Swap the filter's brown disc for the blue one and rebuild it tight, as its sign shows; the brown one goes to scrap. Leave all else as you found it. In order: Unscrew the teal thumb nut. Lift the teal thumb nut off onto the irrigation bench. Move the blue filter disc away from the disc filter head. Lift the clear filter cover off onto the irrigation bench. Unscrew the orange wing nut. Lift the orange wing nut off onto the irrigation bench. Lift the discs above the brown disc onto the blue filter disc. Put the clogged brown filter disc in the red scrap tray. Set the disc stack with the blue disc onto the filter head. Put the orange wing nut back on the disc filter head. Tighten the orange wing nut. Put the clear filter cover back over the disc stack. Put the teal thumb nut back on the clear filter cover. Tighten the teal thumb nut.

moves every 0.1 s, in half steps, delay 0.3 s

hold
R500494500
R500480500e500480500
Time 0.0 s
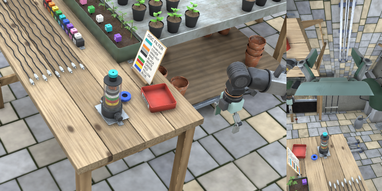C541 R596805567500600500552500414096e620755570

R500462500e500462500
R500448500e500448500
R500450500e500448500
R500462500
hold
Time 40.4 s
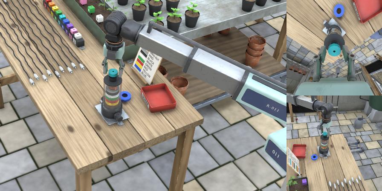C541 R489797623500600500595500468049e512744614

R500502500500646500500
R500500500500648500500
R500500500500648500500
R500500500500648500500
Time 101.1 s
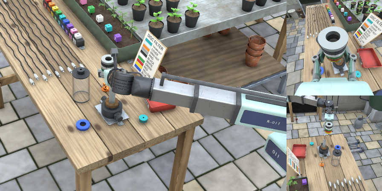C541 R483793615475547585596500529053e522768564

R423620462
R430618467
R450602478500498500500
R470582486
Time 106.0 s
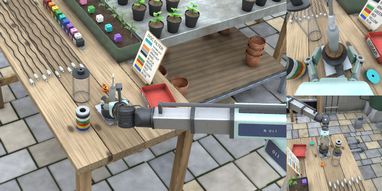C541 R490835621475547585596500528078e529804568

R500500500500500500460
R500500500500500500490
R500500500500500500490
R500500500500500500490
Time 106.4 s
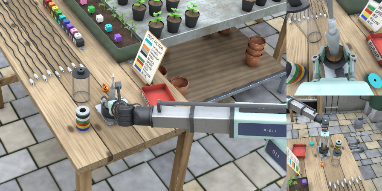C541 R489836623475547585596500528053e528804570

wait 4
R500478500
R500452500
R500414500
R500388500
R500370500
R500362500
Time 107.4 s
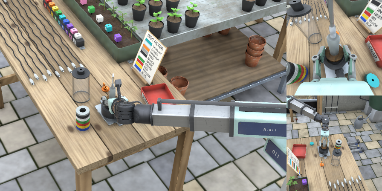C541 R489831623475547585596500528053e528802570

R503354501500500500500
R505352504499498498500
R514360507497498499500
R526382514497498499500
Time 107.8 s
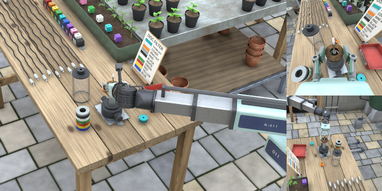C541 R489810622475547584596500528053e528785570

R543424522497498499500
R559468528497498499500
R580520538496498498500
R596560545493496497500
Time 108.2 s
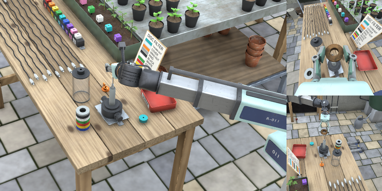C541 R492788624474549583596500529053e530764572

R607590550491496497500
R609604550488496496500
R610612547485498495500
R607614547485498495500
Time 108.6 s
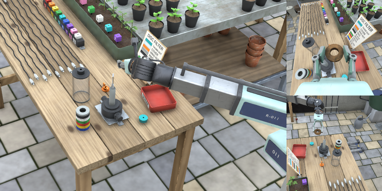C541 R505791630474551582595500531053e542763577

R606614545487498494500
R603614545487498494500
R595610538488498496500
R579602532491498497500
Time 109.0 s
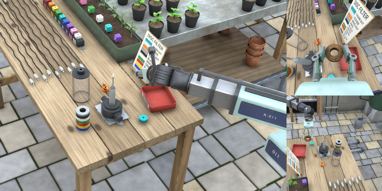C541 R523809638473558577595500533053e559775585

R552584521
R525564510
R509538503497500499500
hold
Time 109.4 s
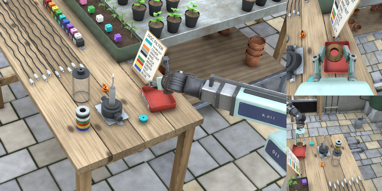C541 R537825644474563573594500534053e574787592

hold
hold
hold
R500518500
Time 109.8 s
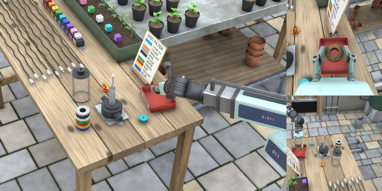C541 R540834646474564572594500534053e577793594

R500538500
R500554500
R500558500
R500550500
R500540500
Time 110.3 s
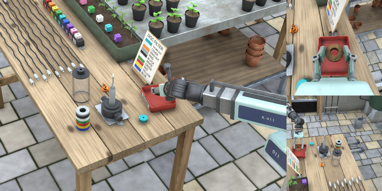C541 R540837646474564572594500534053e577795594

R500524500
hold
hold
R500500500500500500513
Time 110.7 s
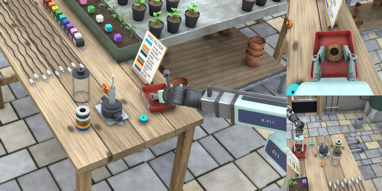C541 R540845646474564572594500534053e577802594

hold
hold
hold
hold
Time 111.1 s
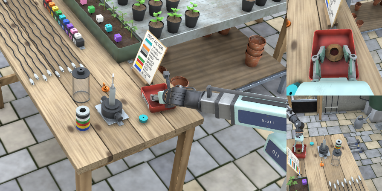C541 R540846646474564572594500534053e577804594

hold
R501480494
R501460487
R495446477
R481448467503500501500
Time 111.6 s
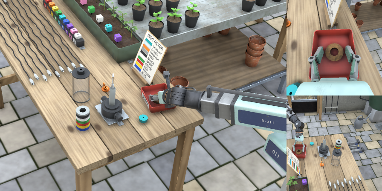C541 R540846646474564572594500534066e577804594

R450460446506500501500
R423470426507500503503
R399482408508500502500
R387488400509502503505
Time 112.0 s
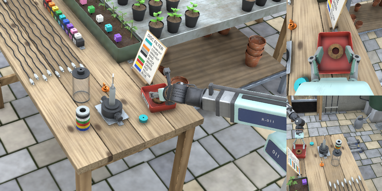C541 R539839643474564572594500534066e576798591

R382496396509502503500
R380500394509502503500
R382504396509500503500
R382506396509500503505
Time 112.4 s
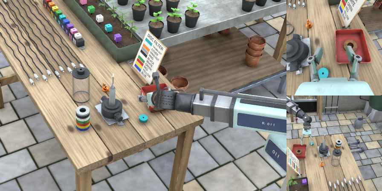C541 R525835629473561575594500534071e564796579

R380508397510502505500
R379510395510502505500
R378514398509502503500
R379516400509500503500
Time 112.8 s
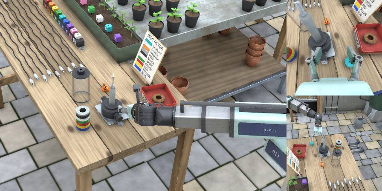C541 R508835614473556578594500533074e545799564

R383518405508500502500
R390522412507500503500
R410526435
R432530458
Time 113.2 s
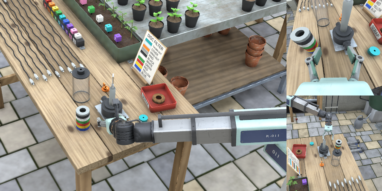C541 R485837595473550582595500532076e525804548

R460532486501500502500
R479532504
R490524511
R497512509500500500500
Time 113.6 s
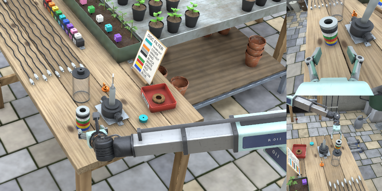C541 R470841583472547584595500531076e509809536

hold
hold
hold
R495504515
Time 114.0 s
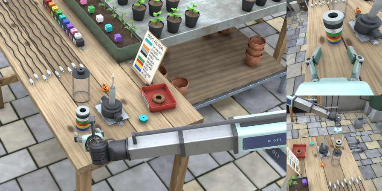C541 R466845583472547584595500531076e507813537

R489508534
R483512554
R478514565
R480514564
R481512558
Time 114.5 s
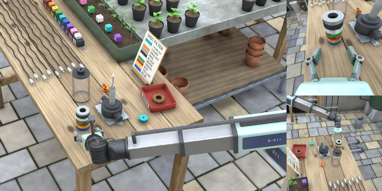C541 R466846585472547584595500531076e506814539

R485508546500500500503
R489506538
R494504523
hold
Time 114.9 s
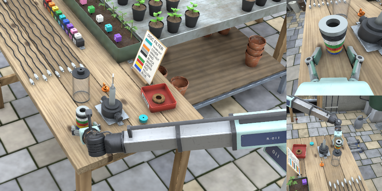C541 R462848596472547584595500531076e502816548

hold
R500500500500500500460
R500500500500500500460
R500500500500500500460
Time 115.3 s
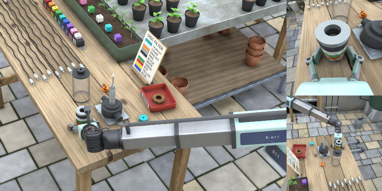C541 R461849600472547584595500531076e501817552

R500500500500500500460
R500500500500500500460
R500500500500500500490
R500500500500500500490
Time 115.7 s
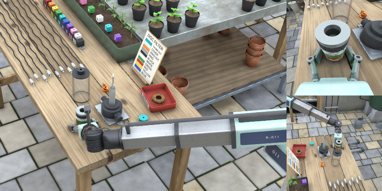C541 R461849601472547584595500531060e501817552

R500500500500500500490
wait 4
R500480500
R501456502
R507418503
R516390506
R529368512
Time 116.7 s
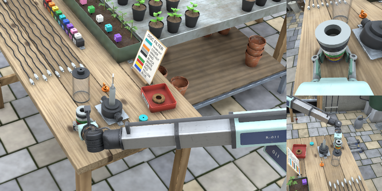C541 R461849601472547584595500531054e501816552

R538358518500502500500
R548358526
R554360531502504499500
R561366539
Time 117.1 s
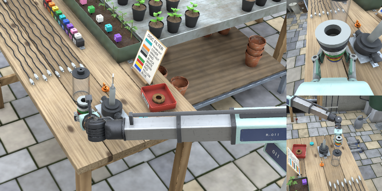C541 R463833601472547584595500531054e503802553

R567370547503504501500
R574382559
R577396567
R573426567
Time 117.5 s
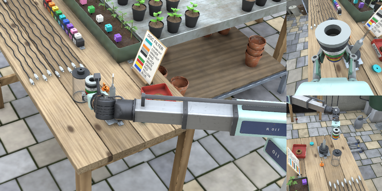C541 R470813605474548584595500530054e511782557

R562458562500502500500
R543494544
R525516527
R512520511
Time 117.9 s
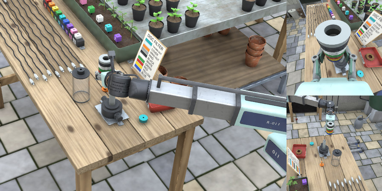C541 R484792616474547584596500529054e523767565

hold
hold
hold
hold
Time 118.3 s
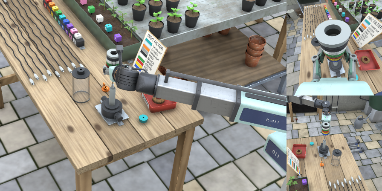C541 R489792622475547585596500528054e528767570

R497518499
R497540499
R498570501
R498586501
R500588500
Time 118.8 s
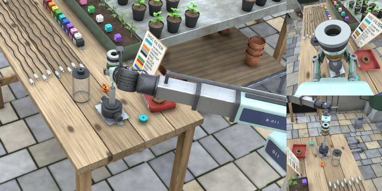C541 R489794622475547585596500528054e528768570

R500578500
R502562499500500500500
R502550499
R500546500
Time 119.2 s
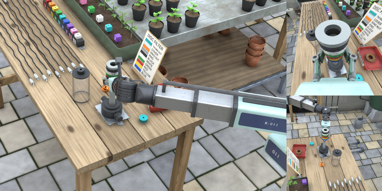C541 R489808623475547585596500528054e528779570

R500546500
R500552500
R500558500
R500562500
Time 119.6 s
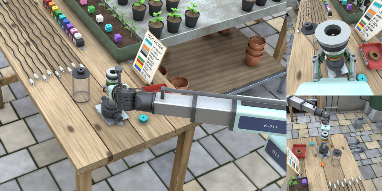C541 R489817623475547585596500528054e528787570

R500562500
R500552500
R500546500
R500536500
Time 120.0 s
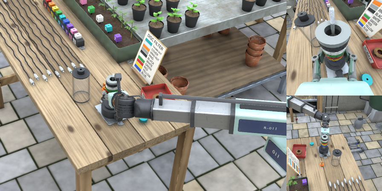C541 R489826623475547585596500528054e528795570

R500532500
R500522500
hold
hold
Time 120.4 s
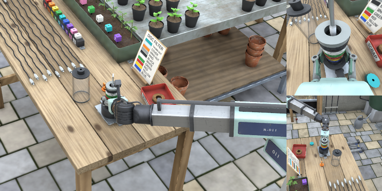C541 R489834623475547585596500528054e527802570

hold
R500502500500500500524
hold
hold
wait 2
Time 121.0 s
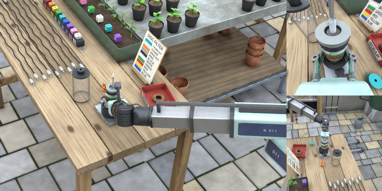C541 R489836623475546585596500528054e527805570

hold
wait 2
R506494480
R511486459497500499500
R519474437491500497500
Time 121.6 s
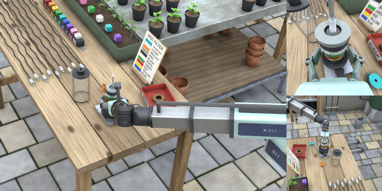C541 R489836623475547585596500528078e527805570

R520460432480502494500
R514438448468502492500
R505416475460502490494
R494398516452502486500
